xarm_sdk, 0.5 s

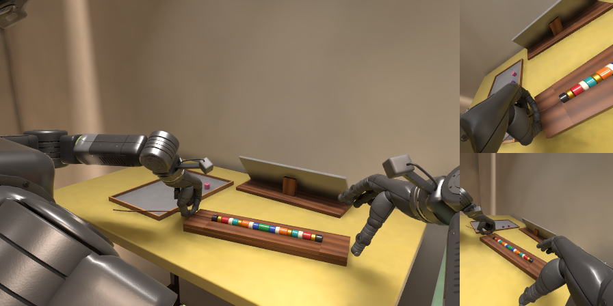R 546 -292 134, 1 58 -81, 81 47 35, 96, tips 15 -12 123, 21 106 124, 4 106 125, -13 107 122, -28 104 102. L 560 110 20, 0 0 -100, -96 -29 0, 0, tips 18 -38 107, 19 -51 108, 7 -44 70, -10 -40 62, -21 -39 56. Base. Camera -7 -450 407, 76 59 -27, 61 -79 0
right.set_servo_cartesian([545.6, -292.3, 134.0, 157.0, -27.8, 131.5])
right.set_gripper_position(850)
right.move_thumb(15.0, -12.1, 123.1)
right.move_index(21.1, 105.7, 124.2)
right.move_middle(4.0, 106.3, 125.3)
right.move_ring(-12.5, 106.7, 121.6)
right.move_little(-28.1, 104.4, 102.2)
left.set_servo_cartesian([559.7, 109.9, 20.5, 179.9, -0.1, -73.3])
left.set_gripper_position(0)
left.move_thumb(17.9, -38.1, 106.6)
left.move_index(19.2, -50.5, 108.3)
left.move_middle(6.8, -43.6, 69.8)
left.move_ring(-9.6, -40.4, 61.7)
left.move_little(-20.9, -39.4, 55.7)
base.move(0.0, 0.0, 0.0)

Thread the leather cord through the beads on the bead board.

right.set_servo_cartesian([545.7, -292.8, 134.0, 157.0, -27.8, 131.5])
left.set_servo_cartesian([572.3, 63.5, 19.8, 180.0, 0.1, -73.3])
left.set_gripper_position(3)
left.move_thumb(18.0, -41.5, 105.2)
left.move_index(19.8, -46.2, 105.7)
left.move_middle(6.8, -43.6, 66.8)
left.move_ring(-10.5, -41.7, 59.3)
left.move_little(-20.9, -40.4, 53.7)
base.move(0.1, 0.1, 0.0)
